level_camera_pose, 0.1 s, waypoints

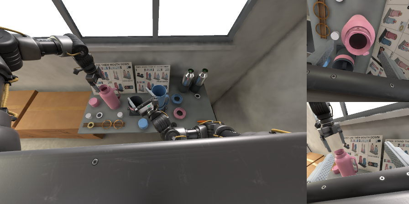R -85 491 327, -59 0 81, 81 0 59, 110. L -371 565 465, 0 100 0, 4 0 100, 100. Base. Camera 874, 0 87 49, 100 0 0
R479623332441500581581500559110 L407641366500600500504500600100 B500500500

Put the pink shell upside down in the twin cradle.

R479623332440500580580500560110 L407649366
